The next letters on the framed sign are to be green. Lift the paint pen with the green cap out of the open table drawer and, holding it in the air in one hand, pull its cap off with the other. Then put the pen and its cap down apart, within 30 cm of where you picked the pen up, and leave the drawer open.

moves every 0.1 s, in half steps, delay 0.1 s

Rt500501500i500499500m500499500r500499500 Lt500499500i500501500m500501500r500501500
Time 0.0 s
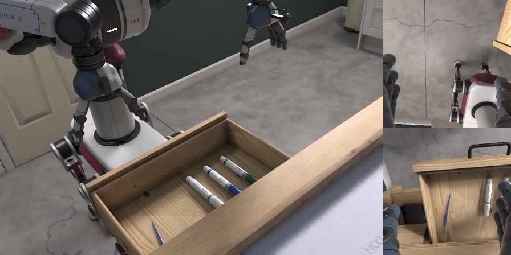C536 R442613420500600500580500560126t500425645i523574647m500574647r477574647e366539438 L541620507500600500420500441126t500576645i523426647m500426647r477426647e484516538

Rt500509500i500491500m500491500r500491500 L497502493t500491500i500509500m500509500r500509500
Rt500512500i500488500m500488500r500488500 L491506484t500488500i500512500m500512500r500512500
Rt500511500i500489500m500489500r500489500 L483512466t500489500i500511500m500511500r500511500
Rt500509499i500490499m500490499r500490499 L473520445t500491500i500511500m500511500r500511500
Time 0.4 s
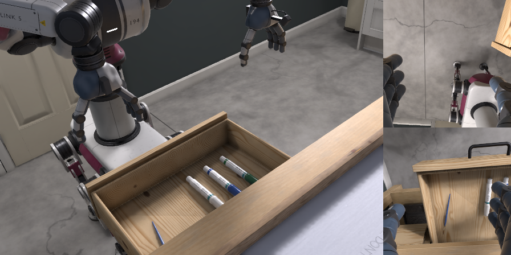C536 R442613420500600500580500560116t500432646i523566647m500566647r477566647e366539438 L541621506500600500420500440117t500569646i523434647m500434647r477434647e484516537

Rt500507499i500489499m500489499r500489499 L465526427t500493500i500511500m500511500r500511500
Rt500506500i500489500m500489500r500489500 L458530413t500494500i500511500m500511500r500511500
Rt500506500i500488500m500488500r500488500 L455534406t500494500i500511500m500511500r500511500e489532457
Rt500507500i500487500m500487500r500487500 L453534406t500493499i500511500m500511500r500511500e507530467
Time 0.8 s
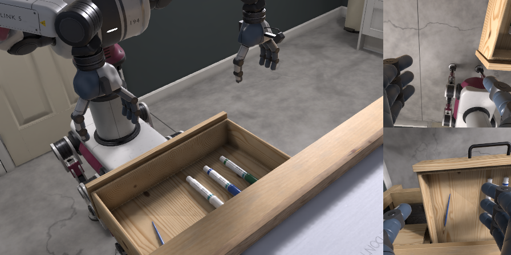C536 R442613420500600500580500560092t500441645i523551647m500551647r477551647e366539438 L532627488500600501420500441093t500559646i523448647m500448647r477448647e480522528

Rt500508500i500488500m500488500r500488500 L455534406t500492499i500511500m500511500r500511500e520530474
Rt500509500i500488500m500488500r500488500 L455532406t500491499i500511500m500511500r500511500e526534473
Rt500510499i500495500m500495500r500495500 L453534406t500491500i500512500m500512500r500512500e529540472
Rt500510500i500495500m500495500r500495500 L456532404t500490500i500510500m500510500r500510500e518548463
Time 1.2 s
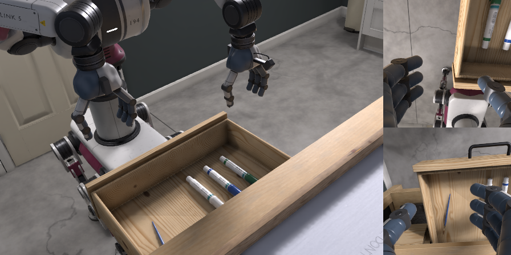C536 R442613420500600500580500560073t500448645i523539647m500539647r477539647e366539438 L524633470500600501420501441074t500552645i523460647m500460647r477460647e483529521

Rt500511500i500496500m500496500r500496500 L457542409t500490500i500505500m500505500r500505500e517556461
Rt500510500 L459554417t500490500i500504500m500504500r500504500e521566460
Rt500501500i500499500m500499500r500499500 L471568438t500489500e516566463
Rt500510498i500493499m500493499r500493499 L482572459t500497499i500504499m500504499r500504499e517560471
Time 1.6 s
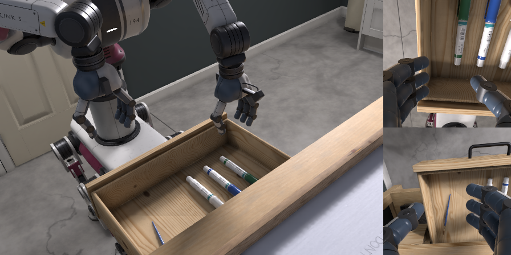C536 R442613420500600500580500560055t500460645i523533647m500533647r477533647e366539438 L514644449500600501420500440054t500540645i523469647m500469647r477469647e487542512

Rt500504500i500499500m500499500r500499500 L490568481t500486497i500509498m500509498r500509498e519548480
Rt500505500 L500544492t500498500i500501500m500501500r500501500
Rt500507499i500498500m500498500r500498500 L500522500t500488498i500504499m500504499r500504499
Rt500502500i500501500m500501500r500501500 Lt500500501i500496501m500496501r500496501
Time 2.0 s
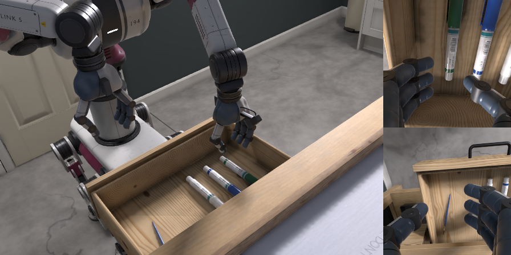C536 R442614420500600500580500560048t500465645i523531646m500531646r477531646e366540437 L512656445500600501420500440039t500531644i523474646m500474646r477474646e490552507

hold
hold
L500502500t500501501i500501500m500501500r500501500
L500508498t500498500
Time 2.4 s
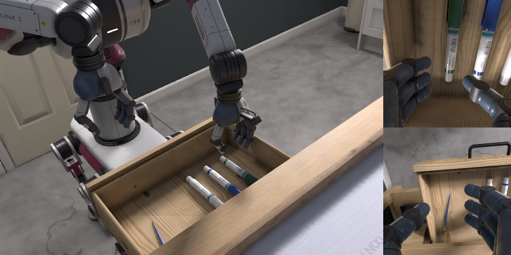C536 R442613420500600500580500560046t500467645i523531646m500531646r477531646e366539437 L512657445500600500420500440041t500530645i523471647m500471647r477471647e490553507

Rt500499500 L499520494t500486496i500507498m500507498r500507498
L500540490t500498500i500501500m500501500r500501500
L501554488t500486496i500508498m500508498r500508498
L500556492t500502502i500500501m500500501r500500501
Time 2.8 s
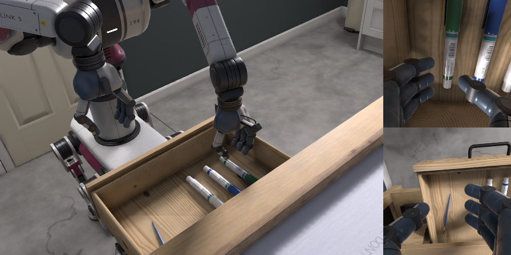C536 R442613420500600500580500560047t500467645i523532646m500532646r477532646e366539438 L512663444500600500420500440032t500524643i523475646m500475646r477475646e491557505

L499550496t500494499i500503500m500503500r500503500
L500538500t500502502i500500501m500500501r500500501
L500526500t500498502i500504501m500504501r500504501
L500512500t500498502
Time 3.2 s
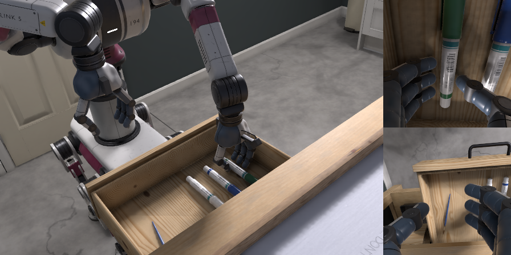C536 R442613420500600500580500560047t500466645i523532646m500532646r477532646e366539438 L512672443500600500420500440026t500521644i523478646m500478646r477478646e492565503

Lt500497500i500504500m500504500r500504500
Lt500495500i500505500m500505500r500505500
Lt500494500i500505500m500506500r500506500
R502500500 Li500505500
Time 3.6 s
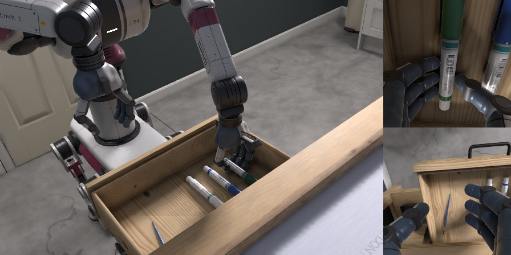C536 R442613420500600500580500560047t500466645i523532646m500532646r477532646e366539438 L512673443500600500420500440019t500519645i523482647m500482647r477482647e491566502

R511502498500500498500 Lt500499500i500505500m500505500r500505500
R522504495503500495500 Lt500491496i500505498m500505498r500504498
R543510491506500489500 L502496502t500479490i500511496m500511496r500511496
R562514489508500483500 L502484502500498500500t500467482i500516493m500516493r500516493
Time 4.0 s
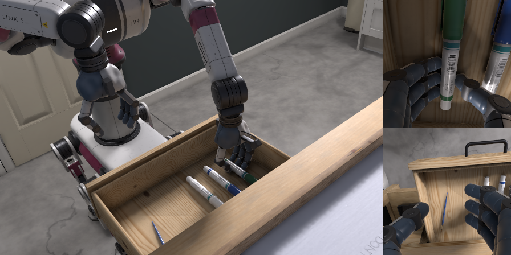C536 R445614420503600502580497560047t500466645i523532646m500532646r477532646e367540437 L512673443500600500420500440015t500518645i523485647m500485647r477485647e492566503

R579516487511498480500 L502460500495498505500t500467480i500517492m500517492r500517492
R589518485511498476500 L502442500489500514500t500468481i500518492m500518492r500518492
R596524484512498474500 L502434502481502520500
R598526483514498472500 L501432504476502525500t500469482
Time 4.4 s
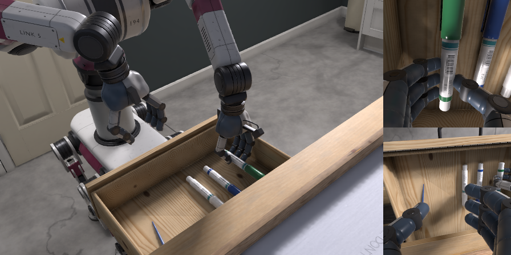C536 R463618417518598510578480559047t500466645i523532646m500532646r477532646e376546434 L512663443494600494420491440013t500515644i523485647m500485647r477485646e494559506

R598524483514498472500 L493432503476502527500
R600524485512500472500 L485436501474502527500
R599526497512500472500 L471442500474502527500e566476562
R594528508512498472500e548564496 L461450500476502527500e563486559
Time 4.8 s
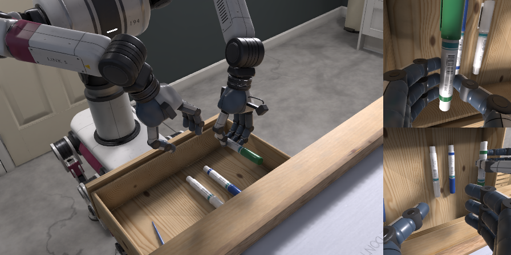C536 R485623414535591520572460557047t500466645i523532646m500532646r477532646e389558431 L509649443475594475423465446013t500515644i523485647m500485647r477485646e506548518

R579524521512498474500 L457462499478502526500e553498548
R564524526509500479500 L459474499481502522500e543504538
R544516522505500485500 L470478497484502517500
R525508518504500491500 L482486500490502510500
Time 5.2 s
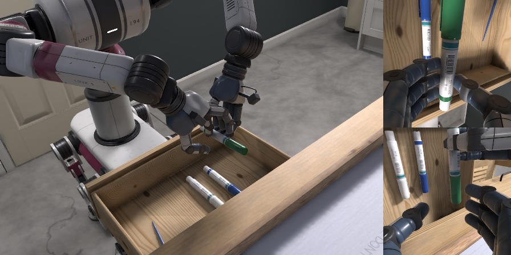C536 R501628419549583528563445554047t500466645i523532646m500532646r477532646e398569431 L500641442460583462430445454013t500515644i523485647m500485647r477485646e517546528

R510504508 L490494500
L496500501500500502500
R500500500500500498500 L500500500
hold
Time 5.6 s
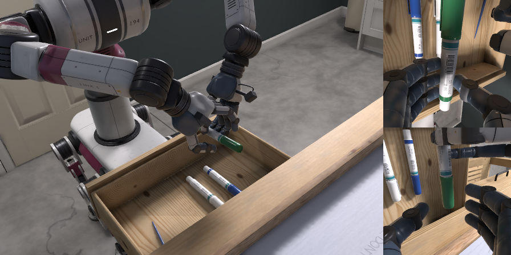C536 R503628420551581529562442553047t500466645i523532646m500532646r477532646e400571431 L498640442457581459432442456013t500515644i523485647m500485647r477485646e520547531

R500500500
R502502500t500504500i500496500m500496500r500496500
R505508503i500495500m500495500r500495500
R511518506t500505500
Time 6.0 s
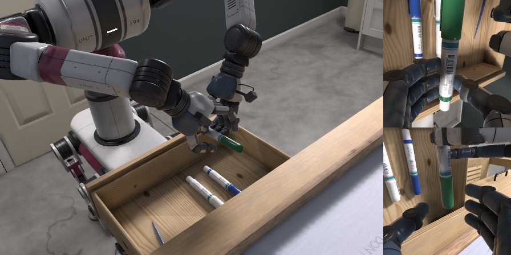C536 R503629420552581529561441553045t500468645i523530646m500530646r477530646e399571431 L498640442457581459432442456013t500515644i523485647m500485647r477485646e520547531

R522532513t500501500i500499500m500499500r500499500
R527540516t500508498i500497499m500497499r500497499
R524534513502500500500t500503500i500497500m500497500r500497500
R517524508t500504500i500496500m500496500r500496500
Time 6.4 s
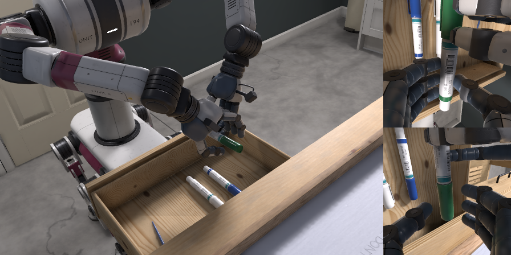C536 R507634423552581529561442553038t500471644i523527646m500527646r477527646e403575432 L498640442457581459432442456013t500515644i523485647m500485647r477485646e520547531

R509512504t500503501i500496501m500496501r500496501
Ri500496500m500496500r500496500
Rt500504500i500495500m500495500r500495500
Rt500504500i500495500m500495500r500495500
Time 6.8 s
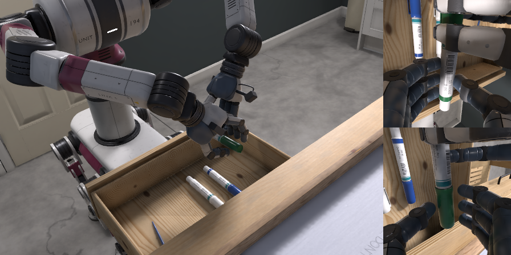C536 R510638424551580530562441553029t500476645i523522647m500522647r477522647e406577433 L498640442457581459432442456013t500515644i523485647m500485647r477485646e520547531

Rt500504500i500495500m500495500r500495500
Rt500504500i500495500m500495500r500495500
Rt500504500i500495500m500495500r500495500
Rt500499500i500495500m500495500r500495500
Rt500510496i500495498m500495498r500495498
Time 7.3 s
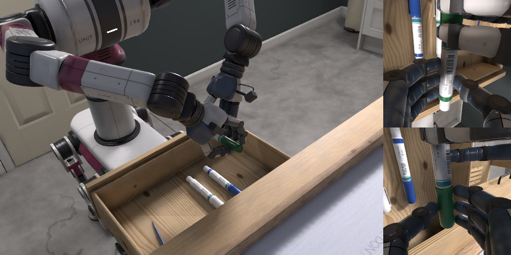C536 R510638424551580530562441553020t500479645i523517647m500517647r477517647e406577433 L498640442457581459432442456013t500515644i523485647m500485647r477485646e520547531

Rt500523489i500489495m500490495r500490495 L500500502
R503500497t500534482i500484493m500484493r500485493 L497500503t500470483i500519491m500519491
R506498489i500484493m500484493r500484493 L492502510
R512498482i500483493m500483493 L486502517
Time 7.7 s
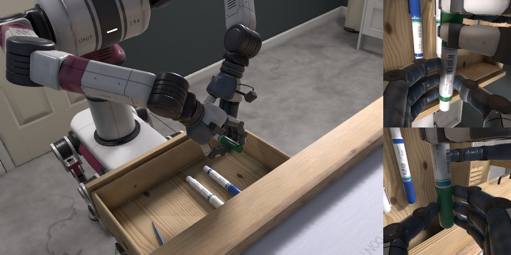C536 R510638424551580530562441553016t500481644i523515646m500515646r477515646e406577433 L498640442457581459432442456013t500515644i523485647m500485647r477485646e520547531

R518496473t500530484r500483493 L480504526
R520496476 L482502527
R517498479 L485502521
R512500484 L488500516
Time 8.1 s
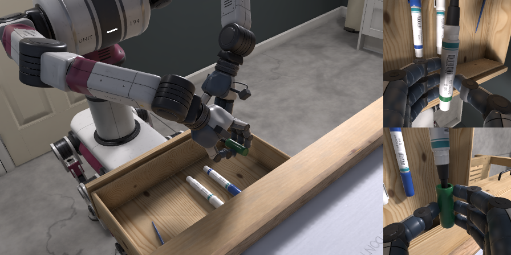C536 R513637419551580530561441553015t500482644i523515646m500515646r477515646e412580436 L495641447457581459432442456013t500516644i523485646m500485646r477485646e520544533

R506500491
hold
hold
L500502500
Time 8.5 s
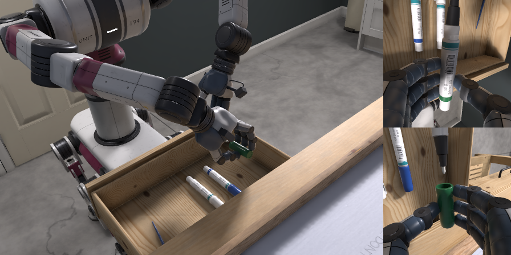C536 R514637417551580530561441553015t500482644i523515646m500515646r477515646e416582439 L493641449457581459432442456013t500516644i523485646m500485646r477485646e520543535

hold
hold
R495500495498500502500 L502502498502500498500
R484500488497502505500 L509504496505500495500
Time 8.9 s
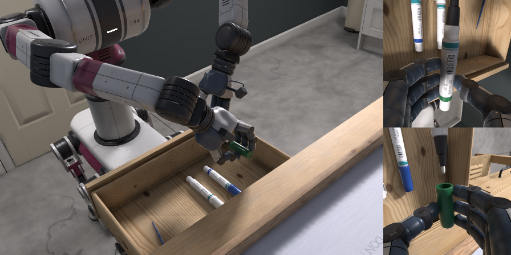C536 R514637417551581530562441553015t500482644i523515646m500515646r477515646e416582439 L493641449457581459432442456013t500516644i523485646m500485646r477485646e520544534

R466502478493502513500 L520508492510500490500
R446506468489500520500 L534516487516498485500
R427512468486500526500 L543522483519498480500
R411520476483502529500 L549526480524498477500
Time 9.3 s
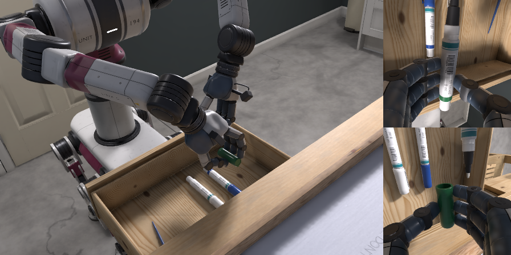C536 R505638412542587524568452556015t500482644i523515646m500515646r477515646e413579437 L499644447465587467428452450013t500516644i523485646m500485646r477485646e515543529

R402524491483502531500e444454477 L551526481524498473500
R398530506483502533500e447456482 L547530482525498471500
R407542514483502533500 L534542485526498473500
R419554515484502533500 L519552490526498473500
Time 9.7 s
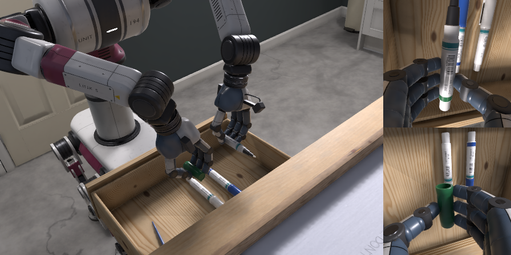C536 R484644410522597511577476559015t500482644i523515646m500515646r477515646e401569432 L510650444482597484422476443013t500516644i523485646m500485646r477485646e503546517

R446572511485502531500 L508562493522500474500
R478586505486500528500 L501568496517500477500
R497584503492500519500 L500566500511498486500
R502568502 L500556500
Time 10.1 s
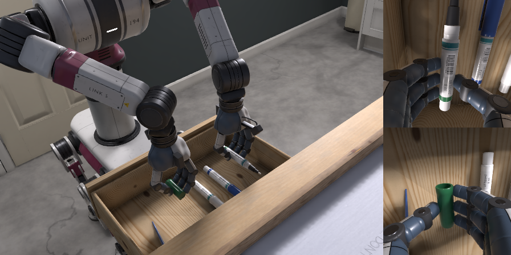C536 R474661412501600501580498560015t500482644i523515646m500515646r477515646e403568434 L512664443499600499420498440013t500516644i523485646m500485646r477485646e492558505

R502546502 L498540500500500498500
R500528502t500527486i500484493m500485494r500485494 L500528500t500473486i500517493m500517493r500517493
R500518500t500513495i500493497m500493497r500493497 L500518500t500487495i500508497m500508497r500508497
R500512500t500499500i500501500m500501500r500501500 L500510500t500501500i500499500m500499500r500499500
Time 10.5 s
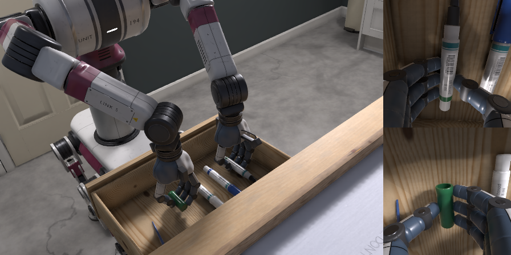C536 R474669412500600500581500559015t500482644i523515646m500515646r477515646e408574435 L512671443500600500420500440013t500516644i523485646m500485646r477485646e491565502

Rt500498500i500502500m500502500r500502500 Lt500502500i500498500m500498500r500498500
R500500500t500497500i500503500m500503500r500503500 Lt500502500i500497500m500497500r500497500
Rt500497500i500503500m500503500r500503500 Lt500503500i500496500m500496500r500496500
Rt500491500i500510500m500509500r500509500 L498502500t500510500i500491500m500491500r500491500
